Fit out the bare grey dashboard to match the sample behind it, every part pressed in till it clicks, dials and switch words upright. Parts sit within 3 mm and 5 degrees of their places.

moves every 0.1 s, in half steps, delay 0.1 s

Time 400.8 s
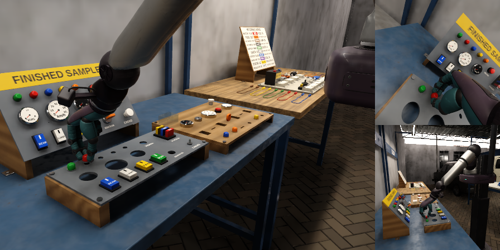C519 R442574404502600501418501558010t515533624i524559625m506558626r490543556l478542551e518461355

hold
hold
R504500500t501506498i499497499m500496498
R504502500t500502500i500499500m500499500
Rt500499500i500501500m500501500
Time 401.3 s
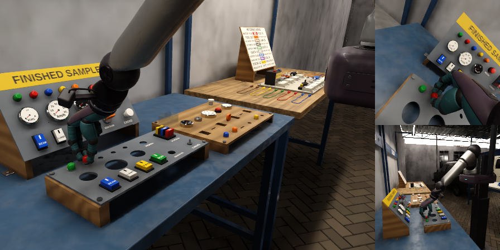C519 R442574404502600501418501558010t516533624i524559625m506558626r490543556l478542551e518461355

R503498501t500497500i500503500m500504500
R503488501t500495500i500505500m500505500
R503476501t500493500i500508500m500510499r500500503l501498502
R501470502t500496500i500505500m500507499r500499504l500499503
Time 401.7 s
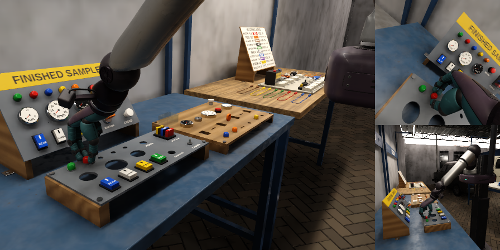C519 R442574404502600501418501558021t516528625i524564625m506564626r490543557l478541551e518460355

R495468504m500503500r500498507l501498506e507492490
R486476513499500503500t500501500r500499504l500499504e499498503
R478486519497500503500m500499500r500501503
R480496520497500503500r500500502l500500502
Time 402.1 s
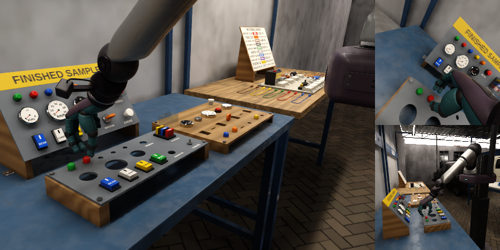C519 R440570405501600501418500558025t516527625i524567625m506567626r490541563l478539557e518459355

R485502516r500500502
R493506508
R499508503r500499501l501500501
R501514502r500499501
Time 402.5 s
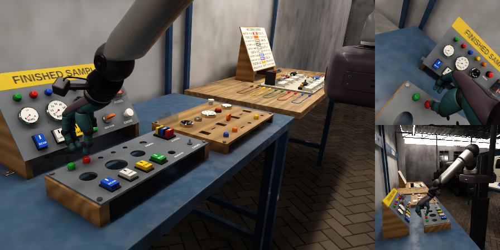C519 R438571407500600500418500558025t516527625i524567625m506567625r490541565l478539558e517460357

R503518501l500500501
R503522501r500500501
R504524500
R504524500t499501500
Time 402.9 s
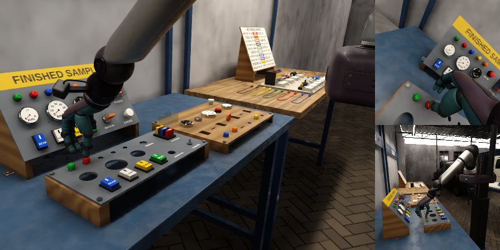C519 R437572407500600500418500558026t515526624i524567625m506567625r490540566l478539559e517461358

hold
hold
hold
R507508501
R508492503t501502500
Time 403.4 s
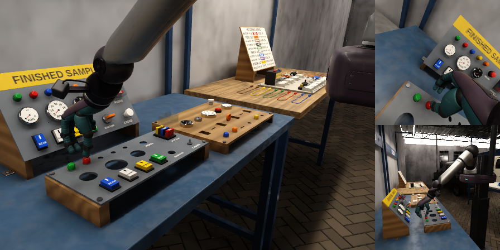C519 R437572407500600499418501558025t514526624i524567625m506567625r490540566l478539559e516461358

R511478506
R521464512
R548456529t500499500
R581460549
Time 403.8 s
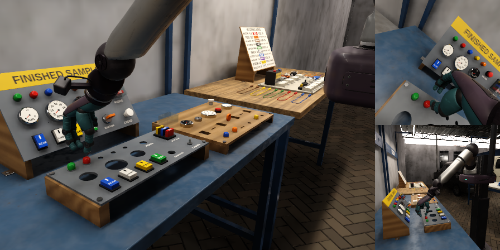C519 R439569408500600500418500558024t515528624i524567625m506567625r490540566l478539559e517458358

R609474567
R626484575
R634492578
R636492577
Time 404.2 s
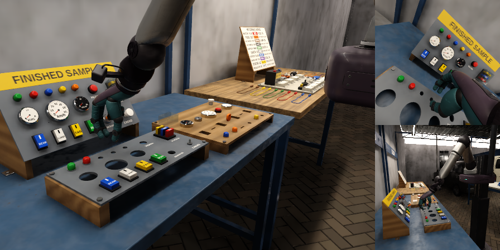C519 R457565420500600500419500558025t515527624i524567625m506567625r490540566l478539559e520437383

R634494578
R634494578
R634496578
R637498578
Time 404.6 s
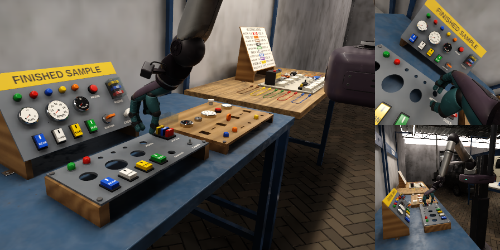C519 R475565430500600500418500558025t515527624i524567625m506567625r490540566l478539559e525431403

R637498578
R638500580
R636498581
R638500580
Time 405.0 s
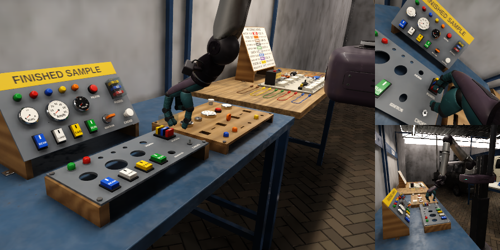C519 R499565444500600500418500558025t515527624i524567625m506567625r490540566l478539559e538427427

R638502580
R635506579
R630522577
R620542571
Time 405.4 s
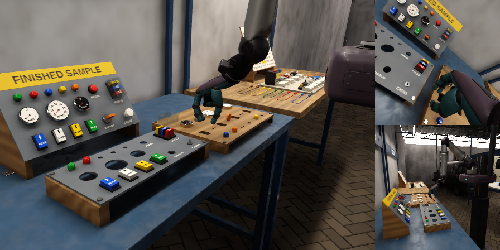C519 R519566457500600500418500558025t515527624i524567625m506567625r490540566l478539559e552427443

R589562552
R556570532
R528562514
R512544503
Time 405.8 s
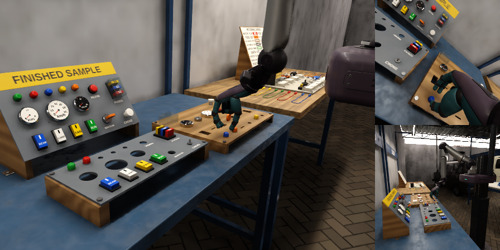C519 R531575463500600500418500558025t515527624i524567625m506567625r490540566l478539559e558436455

R506524499
hold
hold
R500500500
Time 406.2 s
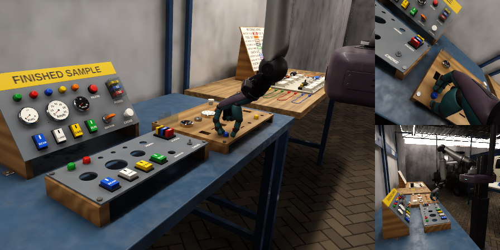C519 R531579463500600500418500558025t515527624i524567625m506567625r490540566l478539559e557439457

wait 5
R501500497
hold
hold
hold
Rt500505500i500496500m500495500
hold
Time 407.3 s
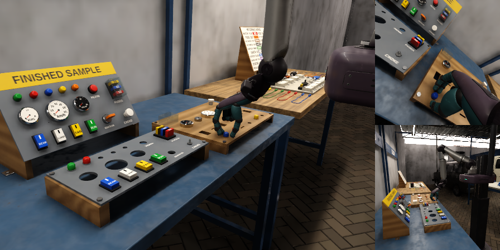C519 R531579463500600500418500558025t515527624i524567625m506567625r490540566l478539559e557440456

Ri500495500m500495500
Rt500504500i500495500m500495500
Rt500504500i500495500m500495500
Rt500504500i500495500m500495500
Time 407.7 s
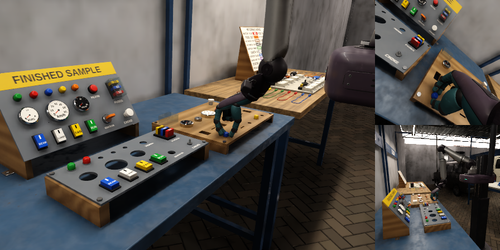C519 R531579463500600500418500558013t515532624i524560625m506560625r490540566l478539559e557440457

Rt500499500i500495500m500500499
Rt500504499i499499500m500498499
Rt501509497i499498498m500496498r500500498l501500498
Rt501510497r500500497
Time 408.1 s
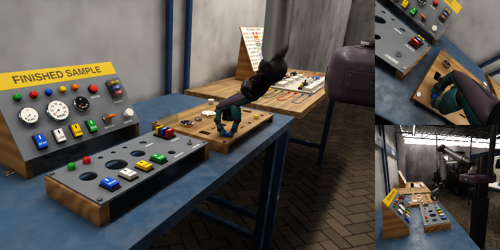C519 R531579463500600500418500558011t515532625i524558626m507559625r490540566l478539559e557440456

Ri499496498m499495498l501500497
R502496499t500508498r500500497
R501492497r500500497l501500498
R501484497t500508498m500495498l500500498
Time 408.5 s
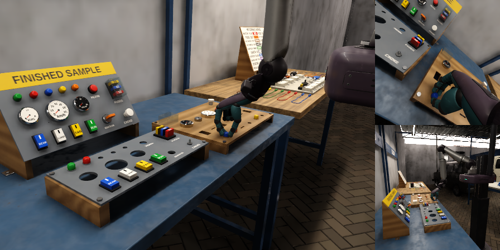C519 R531579463500600500418500558010t516534624i524559625m506558625r490540562l479539556e557439456

R502476499r500500497l500500498
R500466500t500509497l500500498
R499456498r500501497l500501498
R492440493i499495499l500501498
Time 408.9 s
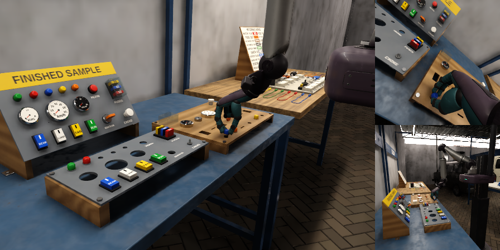C519 R531575463500600500418500558009t515534624i524559625m506558625r490540559l479540554e558435454

R480428485r500501498l500501498
R452426467t500510498
R421434448t500510497r499501499l500501499
R394454432m500494498
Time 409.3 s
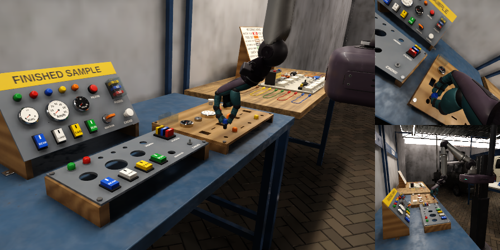C519 R527565461500600500418500558009t515534624i524558625m506558625r490541557l478541551e558425445

R379472423r499501499
R373486419
R374494417t500511497r500501499
R373498415i499494498
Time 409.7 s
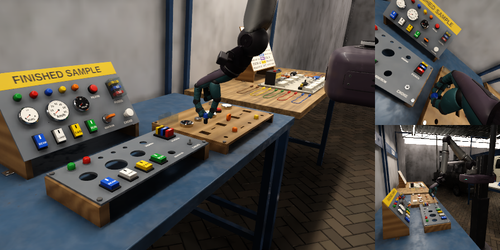C519 R508560450500600500418500558009t515534624i524558625m506558626r490542556l478542551e545422430

R374498417
R374498417
R372498417
R372498417
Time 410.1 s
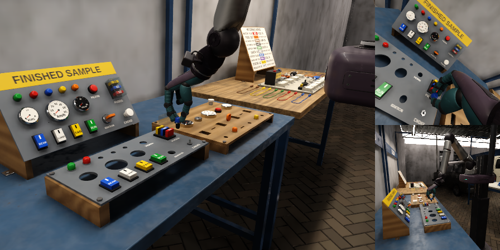C519 R491560439500600500418500558009t515534624i524558625m506558626r490543556l478542551e536423417

R372498417
R372498417
R372498417
R375502418
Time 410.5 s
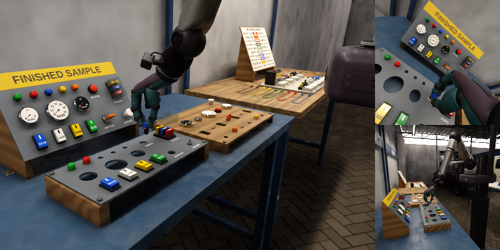C519 R468561425501600500418501558009t515534624i524558625m506558626r490543556l478542551e524430391

R381508422
R407518435
R435528455
R467530475
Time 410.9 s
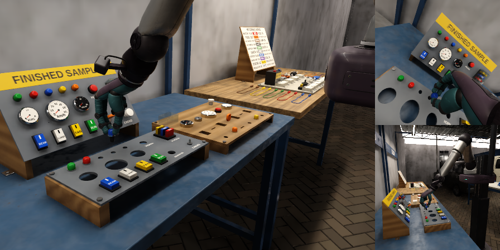C519 R451563414501600500418501558009t515534624i524558625m506558626r490543556l478542551e520443369

R487526491
R497516497
R502508499501500502500
hold
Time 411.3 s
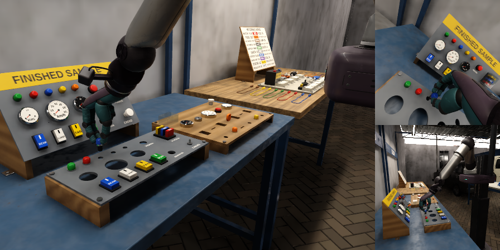C519 R447567412500600500418500558009t515534624i524558625m506558626r490543556l478542551e518447367

hold
hold
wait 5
R505498502
hold
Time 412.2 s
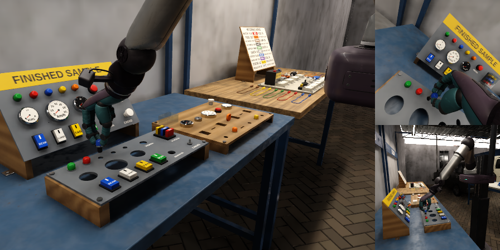C519 R448567412500600500418500558009t515534624i524558625m506558626r490543556l478542551e518447367

hold
R503498501
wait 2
R503506501502500499500
R501512502
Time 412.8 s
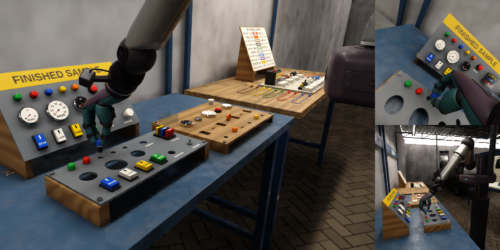C519 R448567412500600500418500558009t515534624i524558625m506558626r490543556l478542551e518447367

R501518502503500501500
R503520501
R503520503
R503520503
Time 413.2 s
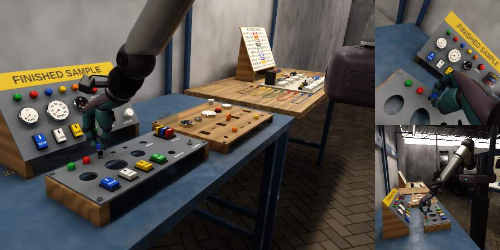C519 R447570412500600501418499558009t515534624i524558625m506558626r490543556l478542551e517449367

hold
R504508500
hold
hold
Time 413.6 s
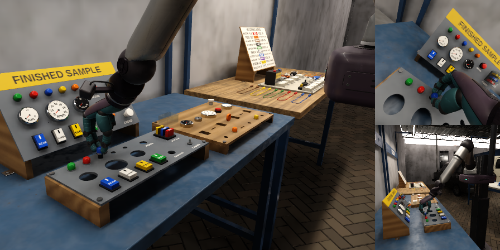C519 R447572412500600501418499558009t515534624i524558625m506558626r490543556l478542551e516450368

Rt501511497m499493497
R503498501
hold
R503502501
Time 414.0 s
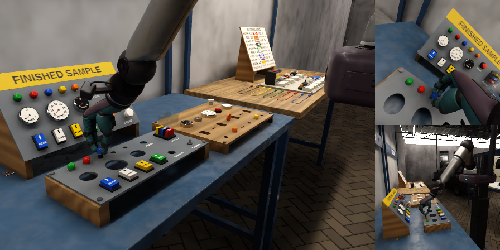C519 R448572412500600501418499558009t515534624i524558625m506558626r490543556l478542551e516451368

R503506501
R503510501
R503510501
hold
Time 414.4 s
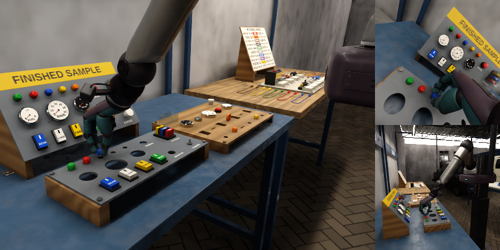C519 R448574412500600501418499558009t515534624i524558625m505558626r490543556l478542551e516452368

hold
R503500501
hold
hold
R503500501t500506498i499497499m500497498
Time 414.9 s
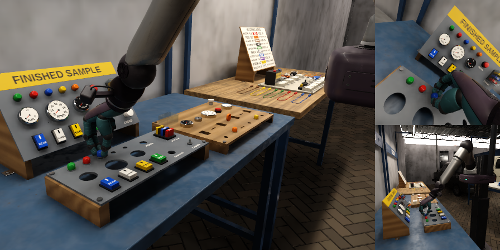C519 R448574412500600501418499558009t515534624i524558625m505558626r490543556l478542551e516452368

R503502501t499500500i500499500m500500501
Rt500498500i500502500m500502500
R503498501t500496500i500504500m500504500
R503488501t500493500i500509500m500509500r500499502l500499501
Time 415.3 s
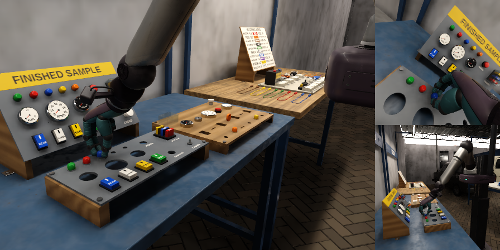C519 R447575412500600501418499558012t515532625i524559626m505559626r490543556l478542551e516452368

R503478501m500508500r500497503l500499503
R501470502t500497500i500504500r500498506
R497468503r500499504l501498506
R488476512t500501500m501500500l501500503
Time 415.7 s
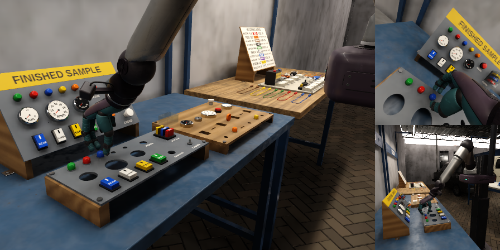C519 R447571413499600502418499558026t515526625i524567626m506567626r490540561l478540555e517450367

R480486518497500499500r500500502l500501503
R479494521r500500502l500500502
R485502516r500500502l501499503
R493506510r500500502
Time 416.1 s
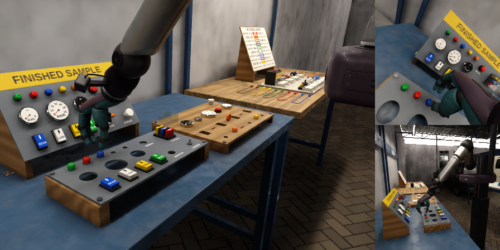C519 R444570415500600500418500558025t515527625i524567626m506567626r490540564l478540559e516451368

R497510503r500500502
R501516502r500500502
R503520501
R503522501
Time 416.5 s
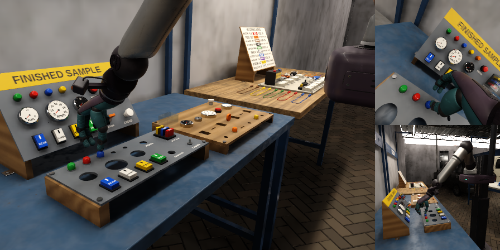C519 R443571416500600500418500558026t515526625i524567626m506567626r490540566l479539560e515453369

R504524500
R504524500
R506524499500500500500
Rt501502500
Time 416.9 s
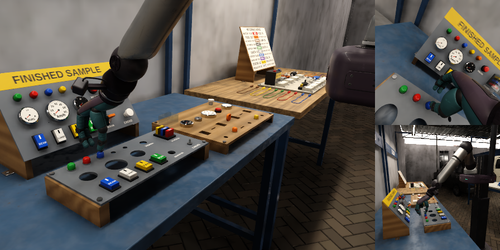C519 R443572415500600500418500558026t514526624i524567626m506567626r490540566l479539560e515454370

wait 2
R505522502
R505520502t502502500
R505508502
R505492502
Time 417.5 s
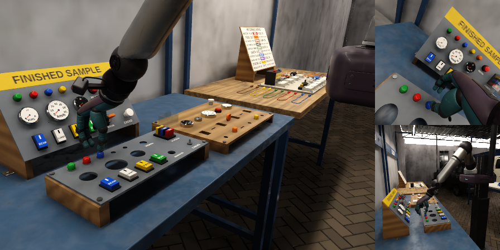C519 R443572415500600499418501558025t515526624i524567626m506567626r490540566l479539560e515453370

R509478505
R518464511
R546458534
R575460558t499499501
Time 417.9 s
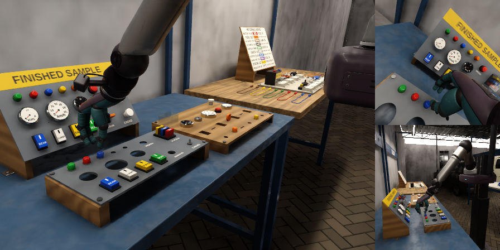C519 R444569416500600500418500558024t516528624i524567626m506567626r490540566l479539560e516451370

R600474580
R613484589t499499500
R619490593e546436683
R621492592e556450677
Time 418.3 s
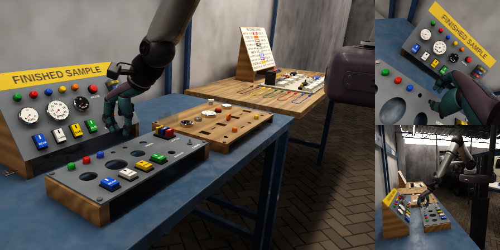C519 R459566428500600500419500558025t515527625i524567626m506567626r490540566l479539560e519438390

R622494594e565462666
R622496594e571474652
R623496596e578480643
R623498596e585486633
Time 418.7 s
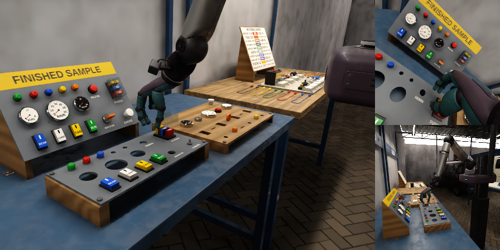C519 R477565443500600500418500558025t515527624i524567626m506567626r490540566l479539560e529431416

R623498598
R623498598
R625500597
R625500597
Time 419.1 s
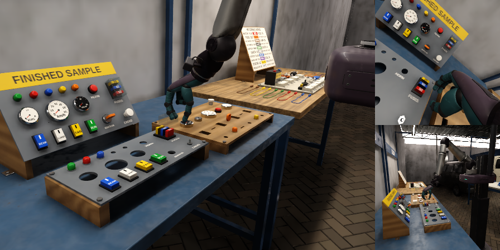C519 R499565460500600500418500558025t515527624i524567626m506567626r490540566l479539560e546428440

R625500597
R625500597
R624500595
R624500595
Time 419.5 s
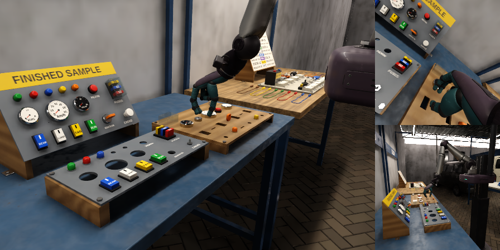C519 R518565475500600500418500558025t515527624i524567626m506567626r490540566l479539560e566429453

R625498597
R625498597
R623498598
R623500598
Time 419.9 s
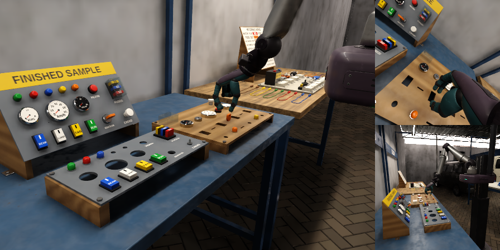C519 R537565489500600500418500558025t515527624i524567626m506567626r490540566l479539560e590431462

R623502598
R625506597
R621522592
R611540586
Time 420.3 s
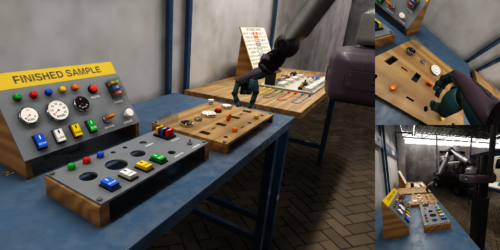C519 R553566502500600499418500557025t515527624i524567626m506567626r490540566l479539560e613438464

R582558564
R550568539
R523558516
R509544505
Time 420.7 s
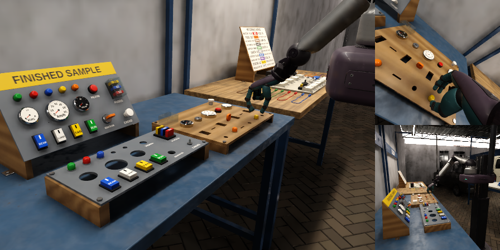C519 R565574512500600500418500558025t515527624i524567626m506567626r490540566l479539560e637456463

hold
hold
hold
hold
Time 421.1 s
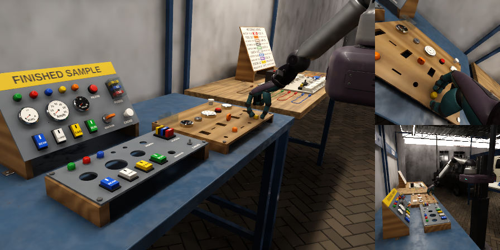C519 R566579513500600500418500558025t515527624i524567626m506567626r490540566l479539560e638461464

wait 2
R498498496
R498498495
hold
R498500495
hold
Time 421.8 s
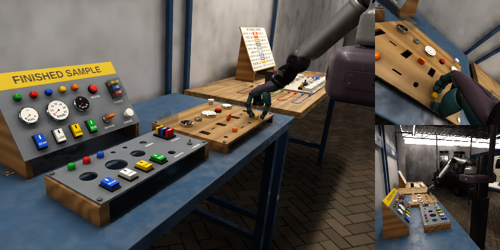C519 R566579513500600500418500558025t515527624i524567626m506567626r490540566l479539560e637461464

hold
hold
Rt500505500i500495500m500494500
Ri500494500
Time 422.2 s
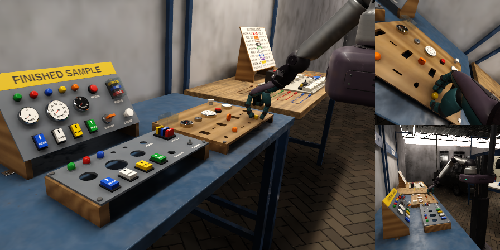C519 R566579512500600500418500558025t515527624i524567626m506567626r490540566l479539560e637461464

Rt500505500i500494500m500494500
Rt500504500i500494500m500494500
Rt500504500i500494500m500494500
Rt500499500i500494500m500496500
